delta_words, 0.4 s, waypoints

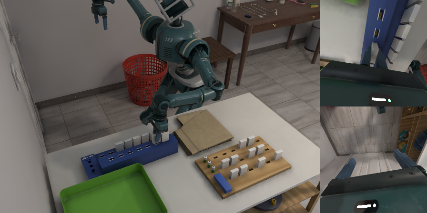R -360 724 1767, 0 100 0, 57 0 -82, 110. L -16 1017 1070, -12 99 -6, -45 0 89, 15. Base. Camera 1141, 0 61 79, 100 0 0

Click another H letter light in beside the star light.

R right 0 tipaway 0 L down 24 near 1 cw 1 tipright 1 close 15 B500500500
